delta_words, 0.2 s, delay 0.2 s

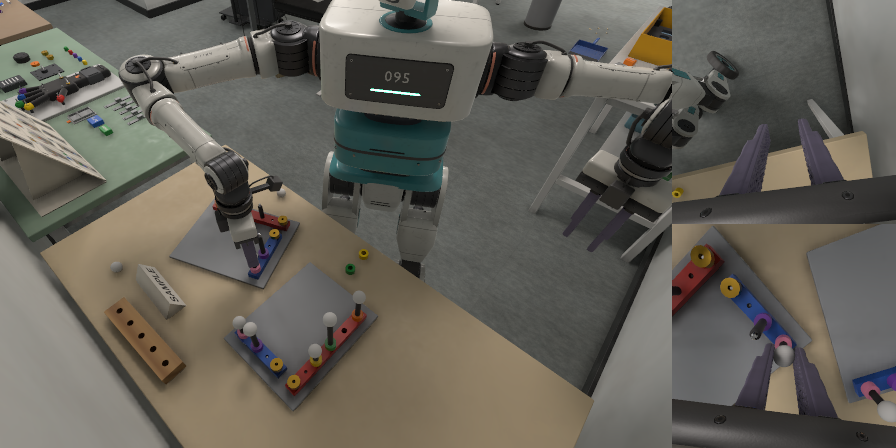R -196 720 495, 0 100 -1, 35 -1 -94, 25. L 478 577 443, 0 100 0, 66 0 -75, 37. Base. Camera 804, 0 77 63, 100 0 0

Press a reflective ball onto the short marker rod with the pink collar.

R left 1 down 2 away 1 tipaway 1 close 25 L left 1 up 1 near 1 tipaway 0 B500500500
